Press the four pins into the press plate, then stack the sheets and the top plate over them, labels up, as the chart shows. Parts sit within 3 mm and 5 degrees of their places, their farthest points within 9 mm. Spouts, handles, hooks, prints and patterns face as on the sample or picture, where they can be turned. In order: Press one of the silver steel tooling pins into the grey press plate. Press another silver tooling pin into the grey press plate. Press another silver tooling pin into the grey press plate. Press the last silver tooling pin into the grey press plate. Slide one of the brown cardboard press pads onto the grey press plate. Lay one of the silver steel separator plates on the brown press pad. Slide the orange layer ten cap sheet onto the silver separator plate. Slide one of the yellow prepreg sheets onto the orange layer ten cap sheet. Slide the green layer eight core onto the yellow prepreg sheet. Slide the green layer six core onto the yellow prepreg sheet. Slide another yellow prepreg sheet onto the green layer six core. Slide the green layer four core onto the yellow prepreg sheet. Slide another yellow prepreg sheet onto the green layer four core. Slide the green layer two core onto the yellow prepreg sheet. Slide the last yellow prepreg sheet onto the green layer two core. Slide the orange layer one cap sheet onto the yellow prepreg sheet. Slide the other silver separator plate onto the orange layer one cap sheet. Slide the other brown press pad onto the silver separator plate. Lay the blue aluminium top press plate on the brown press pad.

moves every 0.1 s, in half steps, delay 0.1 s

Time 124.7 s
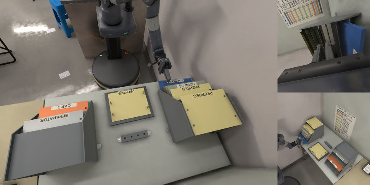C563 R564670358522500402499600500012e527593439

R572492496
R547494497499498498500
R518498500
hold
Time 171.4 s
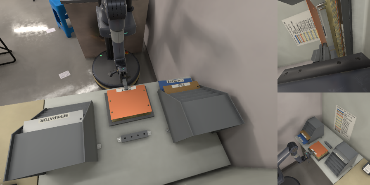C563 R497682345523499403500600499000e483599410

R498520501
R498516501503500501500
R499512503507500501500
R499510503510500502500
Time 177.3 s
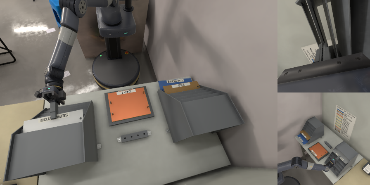C563 R423646290525500403499600500001e434600413

R486488567
R480490587496502500500
R478490597
R478492600
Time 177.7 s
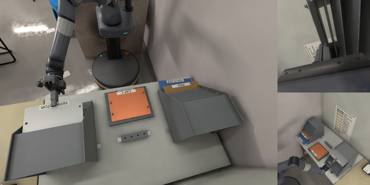C563 R419645306524499403500600499001e432590418

R478492602497502499500
R478492602
R484492604
R494494597
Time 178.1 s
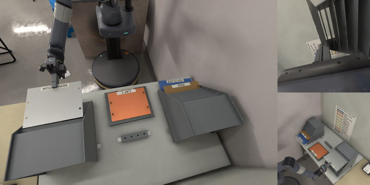C563 R415645328523499403500600499001e428579428

R532494575496502500500
R574494546
R604496525
R607496514
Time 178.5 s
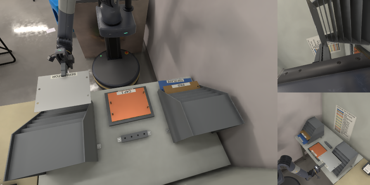C563 R425645342522499402499600499001e430571433

R610496511497498499500
R605496511
R605494511
R605496511495496498500
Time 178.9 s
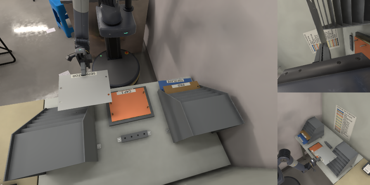C563 R448645344522499402500600499001e443567431

R603504510
R600516509496498500500
R595532507
R589550505
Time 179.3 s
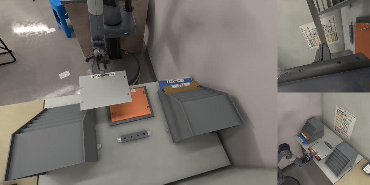C563 R471648346522498403500600497001e458568428

R575564503
R563574502
R555580500
R551582500
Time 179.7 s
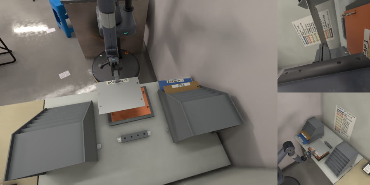C563 R487663346523498403500600498001e471580418

R546574502
R537560502
R523540502
R514522502
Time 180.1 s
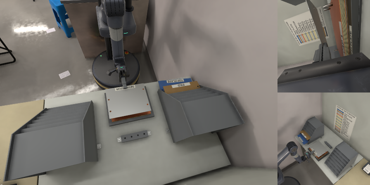C563 R496679345523498403500600498001e481596411

R507508501
hold
R498496501
hold
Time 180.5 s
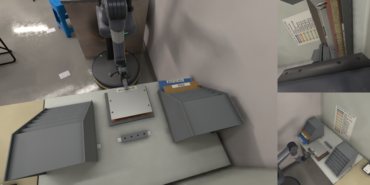C563 R498682345523498403500600498001e483599410

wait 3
R498494501
hold
hold
R498496501
hold
hold
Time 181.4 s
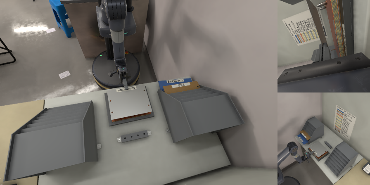C563 R497682345523498403500600498001e483599410

R497498504497500499500
R498506505
R497518504498500501500
R498520501500500500500
R498512501503500501500
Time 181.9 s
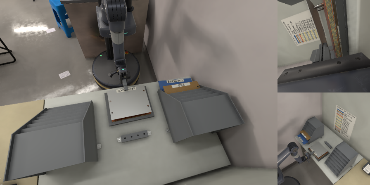C563 R497685346523499403499600499001e483601409

R499508503505500502500
R498506501505500502500
R498504501504500500500
hold
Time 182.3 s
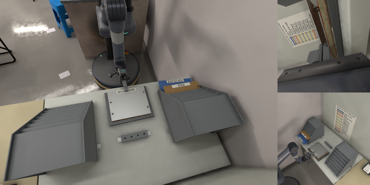C563 R497688345523506403497600505001e483601409

hold
R499498503500502500510
R499498503500502500506
R499498503497500499500
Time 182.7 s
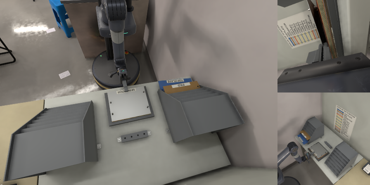C563 R497688345523507403497600507008e483600410

hold
R498498505
R495496518
R493496535500500500513
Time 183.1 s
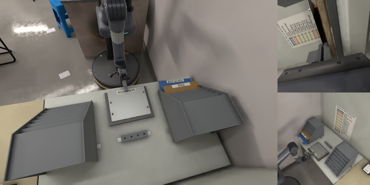C563 R497688346523506403498600506004e483600410

R495494549
R507490555
R543488543497500499500
R578484522
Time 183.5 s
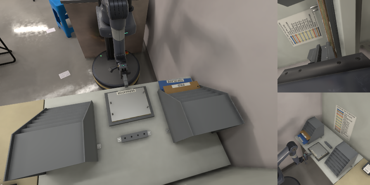C563 R498687356523506403498600506017e485599411

R597482513497500499500
R598480510496500500500
R600480509
R600482509497500499500
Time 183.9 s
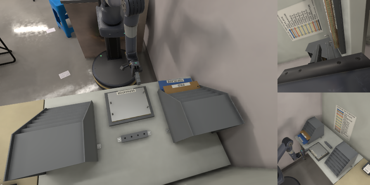C563 R520683359523504403498600503017e502597418

R596482509
R598482510497500499500
R597482508
R598482510497500499500
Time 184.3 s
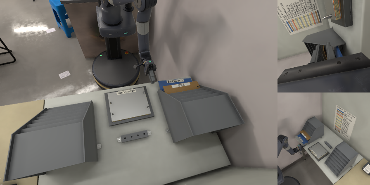C563 R542679360523502403499600502017e517595428

R596480509
R597482508497500499500
R599486503
R594490501
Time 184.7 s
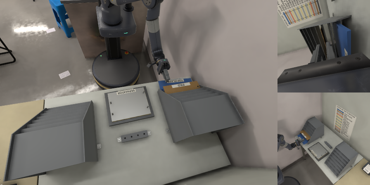C563 R564676361522500403499600500017e528596437

R577492498
R559494498
R530496499
R509498500
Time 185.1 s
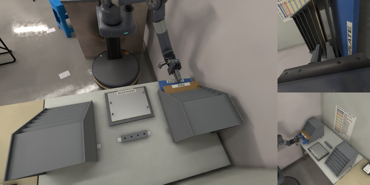C563 R580674360522500402499600500017e534601443

R498498501
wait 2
R498498501499500498500
R498498492
R500498478
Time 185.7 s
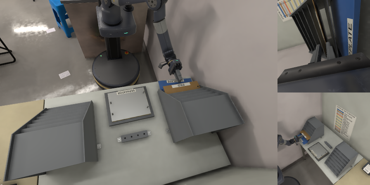C563 R580675360522500403500600500017e534602443

R502498468
R503498465
R503498474
R501498488
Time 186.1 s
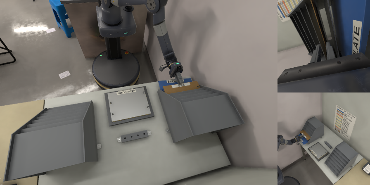C563 R581675354522499403500600499017e533604440

hold
hold
R496498502500500500482
hold
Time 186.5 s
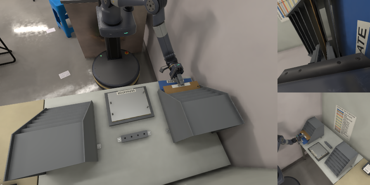C563 R582675352522499403500600499017e533605439

hold
hold
hold
hold
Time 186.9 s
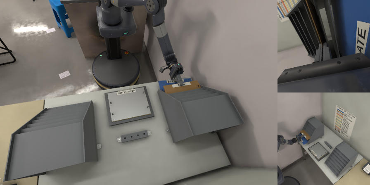C563 R582675352522500403500600500001e533605439

R495496513
R492496533497500499500
R485496561
R478496587
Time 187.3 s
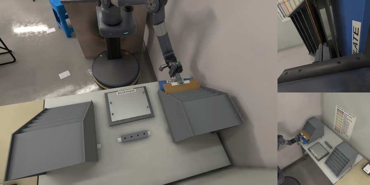C563 R580675357522499403500600499001e533603440

R474496602
R474496606
R472496607
R471496610
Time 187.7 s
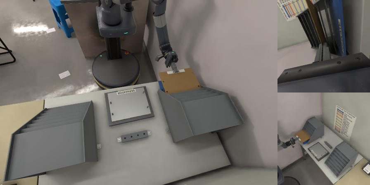C563 R576674379523499403500600499001e537597450

R466498603498502501500
R453498596
R433498559
R411498510
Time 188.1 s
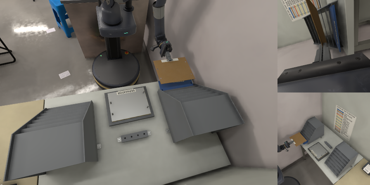C563 R567674401522499403499600499001e541593463

R398498474
R395500462
R394500461
R394498461500498500500
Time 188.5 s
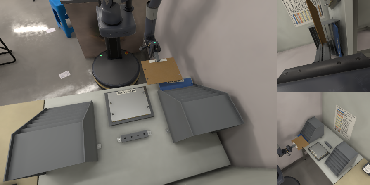C563 R545674396522499403500600499001e536591454

R396498460
R398500459
R399502452
R407504441
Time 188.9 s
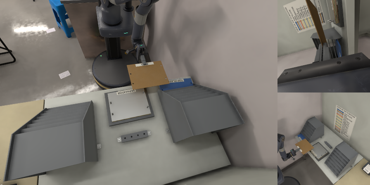C563 R523675387524499403499600499001e523592435

R418508429
R432510415
R446514408
R454516402
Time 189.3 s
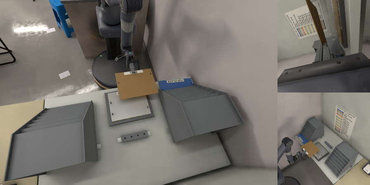C563 R506677370523499403500600499001e500594418

R466516408
R472514416
R479510435
R486506458
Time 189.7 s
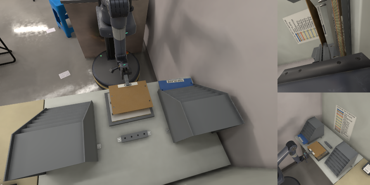C563 R498681350523499403499600498001e485597411

R492502479
R496500493
hold
hold
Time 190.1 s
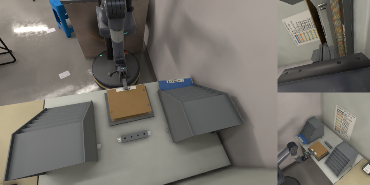C563 R497681346523499403499600499001e482598410

hold
hold
R501498502
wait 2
R499500503
hold
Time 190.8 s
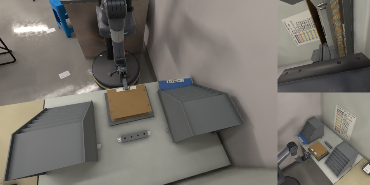C563 R497682346523499403499600499001e483598410

hold
R498502501
R498506501
R499514503
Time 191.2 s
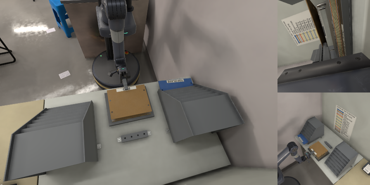C563 R497682346523499403499600499001e483599410

R499520503502500499500
R498516501504500500500
R498510501507500501500
R499508503508500503500
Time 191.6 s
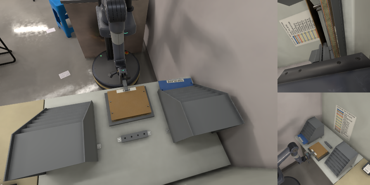C563 R497686345523501403499600501001e483602409

R499508503508500503500
R498504501505500502500
hold
hold
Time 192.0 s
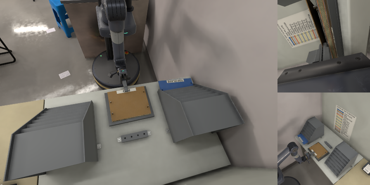C563 R497688345524507403497600506001e482600410

R499498503500500500510
R499498503500500500507
hold
hold
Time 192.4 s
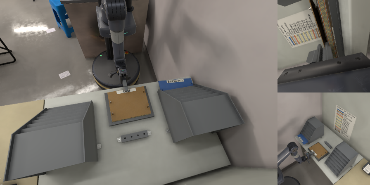C563 R497687345524507403497600506011e482600410

hold
hold
hold
hold
R497496504
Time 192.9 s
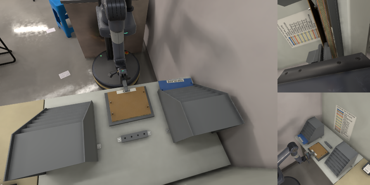C563 R497688345524507403497600506006e482600410

R495496518
R491498536499500498513
R493496550
R506496557
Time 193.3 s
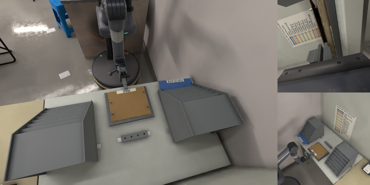C563 R496687350524506403498600506012e482600410

R541498551498502501500
R576500541498504501500
R593502535497504499500
R595502531496504500500
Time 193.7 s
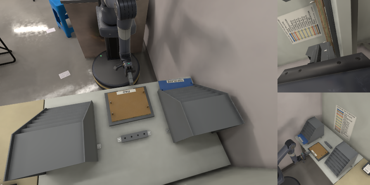C563 R508687361522506403498600505019e494600413

R597504530496504500500
R593504530497504499500
R595504530497504499500
R595502530497504499500
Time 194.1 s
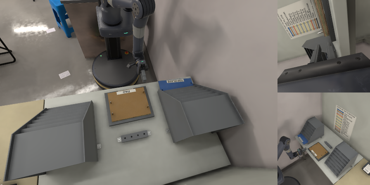C563 R529689367519503402498600503019e516602424

R593502530497504499500
R593502530
R595504530497502499500
R595502527496502497500
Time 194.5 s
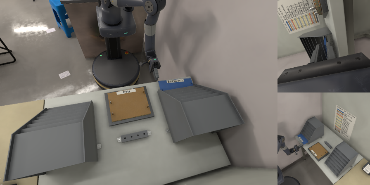C563 R550690373517501401499600501019e531605437

R596502520499502498500
R593500513500502500500
R580500505
R560498500
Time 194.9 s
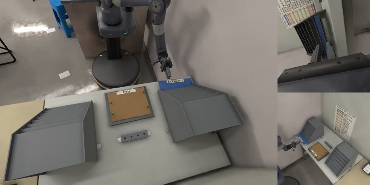C563 R572690377514500401499600500019e540610448

R530498499
R509498500
hold
R498498501499500498500
hold
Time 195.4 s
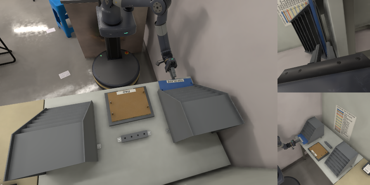C563 R578690376515500401499600500019e542612450

R499498498
R500498482
R504498462
R505498455
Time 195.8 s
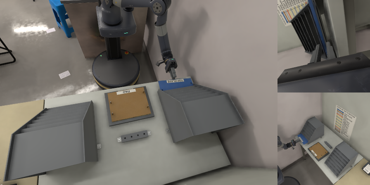C563 R578690375514499401500600499019e542613449

R505498460
R501498475
hold
hold
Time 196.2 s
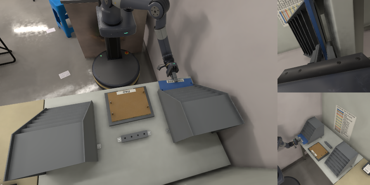C563 R579690366514499401500600499019e540615445

R499498503500498500481
hold
hold
hold
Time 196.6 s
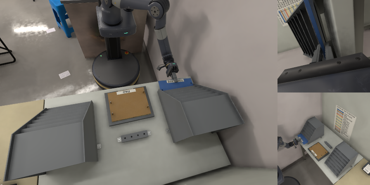C563 R579691366515500401500600500008e540615445

R497494504
R494490519496500500500
R488486539493500499500
R483486566493498499500
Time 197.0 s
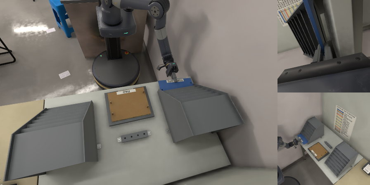C563 R579691368515499401500600499008e540615446

R478486587490496498500
R474488597493496499500
R473486600493496499500
R473488600493494499500
